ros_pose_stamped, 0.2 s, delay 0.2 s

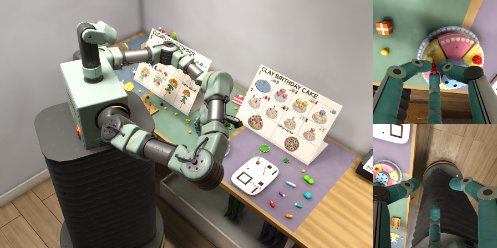R 331 -329 1111, 0 0 -100, -100 -5 0, 53, tips 0 -35 147, 30 17 147, -30 18 146. L 493 -67 854, 0 -10 -99, 90 -43 5, 9, tips 0 11 146, 12 -7 146, -10 -7 146. Base. Camera -171 -1081 2018, 34 64 -68, 90 -43 4
right_pose: {position: {x: 0.3308, y: -0.3295, z: 1.1110}, orientation: {x: -0.724, y: 0.689, z: -0.001, w: 0.002}}
right_gripper: {position: 0.0534}
right_thumb: {thumb_x: 0.0000, thumb_y: -0.0347, thumb_z: 0.1466}
right_index: {index_x: 0.0302, index_y: 0.0170, index_z: 0.1470}
right_middle: {middle_x: -0.0299, middle_y: 0.0177, middle_z: 0.1464}
left_pose: {position: {x: 0.4927, y: -0.0665, z: 0.8539}, orientation: {x: 0.845, y: 0.532, z: -0.027, w: 0.044}}
left_gripper: {position: 0.0091}
left_thumb: {thumb_x: 0.0000, thumb_y: 0.0115, thumb_z: 0.1455}
left_index: {index_x: 0.0122, index_y: -0.0070, index_z: 0.1457}
left_middle: {middle_x: -0.0102, middle_y: -0.0066, middle_z: 0.1459}
base: {forward: 0.0000, left: 0.0000, turn_left: 0.000}

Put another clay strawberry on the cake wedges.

right_gripper: {position: 0.0531}
right_thumb: {thumb_x: 0.0000, thumb_y: -0.0345, thumb_z: 0.1466}
right_index: {index_x: 0.0303, index_y: 0.0170, index_z: 0.1470}
right_middle: {middle_x: -0.0301, middle_y: 0.0179, middle_z: 0.1464}
left_pose: {position: {x: 0.4951, y: -0.0639, z: 0.8419}, orientation: {x: 0.845, y: 0.532, z: -0.027, w: 0.044}}
left_gripper: {position: 0.0000}
left_thumb: {thumb_x: 0.0000, thumb_y: 0.0067, thumb_z: 0.1439}
left_index: {index_x: 0.0053, index_y: -0.0036, index_z: 0.1420}
left_middle: {middle_x: -0.0035, middle_y: -0.0030, middle_z: 0.1422}
base: {forward: 0.0001, left: -0.0001, turn_left: 0.000}
